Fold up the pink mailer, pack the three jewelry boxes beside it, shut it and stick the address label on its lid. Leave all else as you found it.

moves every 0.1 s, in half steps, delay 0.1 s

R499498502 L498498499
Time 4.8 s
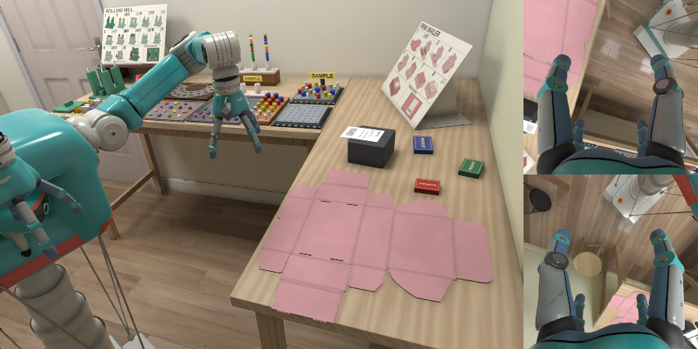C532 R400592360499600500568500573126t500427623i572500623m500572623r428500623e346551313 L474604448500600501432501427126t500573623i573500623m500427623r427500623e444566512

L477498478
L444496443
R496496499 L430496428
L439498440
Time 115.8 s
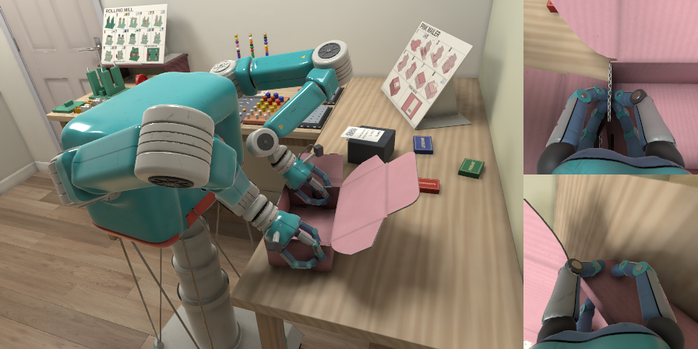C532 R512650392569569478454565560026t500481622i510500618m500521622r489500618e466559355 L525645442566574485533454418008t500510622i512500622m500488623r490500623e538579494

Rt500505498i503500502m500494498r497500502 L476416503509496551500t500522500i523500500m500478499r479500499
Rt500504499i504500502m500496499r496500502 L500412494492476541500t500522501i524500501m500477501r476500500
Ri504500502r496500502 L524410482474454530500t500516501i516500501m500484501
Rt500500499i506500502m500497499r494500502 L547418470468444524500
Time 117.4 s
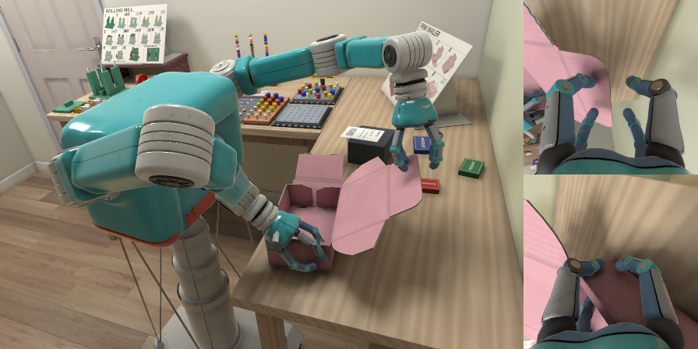C532 R512650392569569477454566559030t500479623i519500622m500522623r481500622e466559355 L570609412510595471589504545060t500537624i537500623m500464623r463500623e537573494

Rt500500501i501500501r498500501
Rt500503500i498500500m500495499r502500500
Rt500504499i495500498m500493498r505500498
Ri496500498m500494498r504500498 L502500499
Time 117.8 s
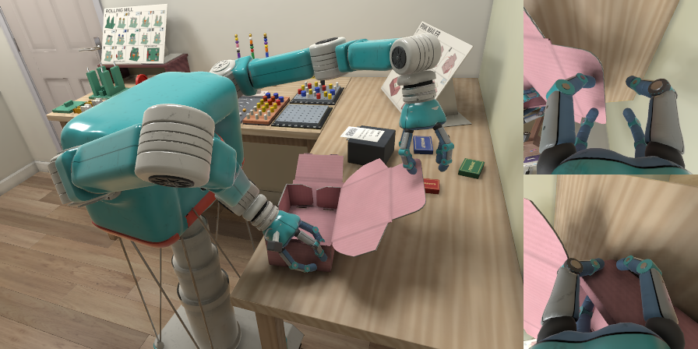C532 R512650392569569477454566559030t500479623i519500622m500522623r481500623e466559355 L572609411510595470588506547060t500537624i537500623m500464623r463500623e536574490

Rt500502499i499500500m500496499r501500500
Rt500501500i503500501m500497499r497500501 L496512501t500494500i495500500m500505500r505500500e504498507
Rt500500499m500498500 L484530504500502500500
Rt500500499i503500501r497500501 L482538505t500494500i495500500m500505500r505500500
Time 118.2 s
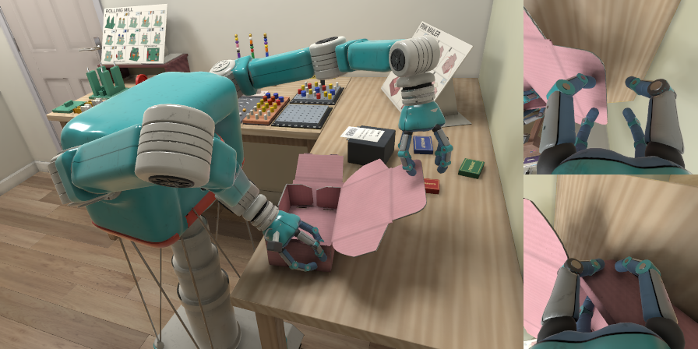C532 R512650392569569477454566559029t500479623i518500622m500522623r482500622e466559355 L572611411510595470588505547055t500534624i535500623m500465623r465500623e537574491

Rt500500499m500498500 L486534504t500494500i495500500m500505500r505500500
Rt500500501 L480508504502500501500t500494500i495500500m500505500r505500500
Rt500501500 L469476507501502502500t500494500i495500500m500505500r505500500
Rm500497499 L458456508501502504500t500499499i495500500m500505500r505500500
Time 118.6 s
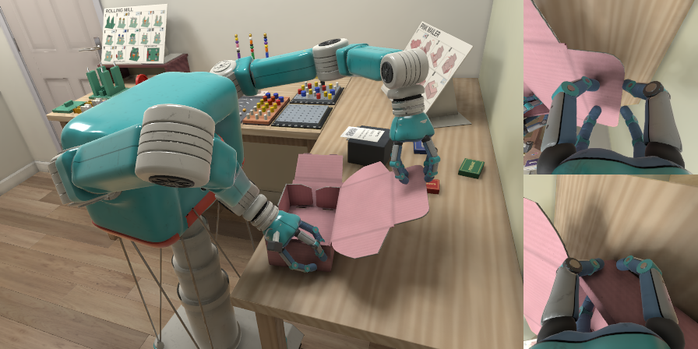C532 R512650392569569478454566559030t500478623i520500622m500522623r480500623e466559355 L568615413510595471588505547045t500530624i529500623m500471623r471500623e539576495

Rm500498499 L455454509503500505500t500498499i495500500m500505500r505500500
L451458508502500507500i495500500m500505500r505500500
L450460508502500507500t500496499i495500500m500505500r505500500
Rt500499500i501500500r499500500 L447466509502500507500i495500500m500505500r505500500
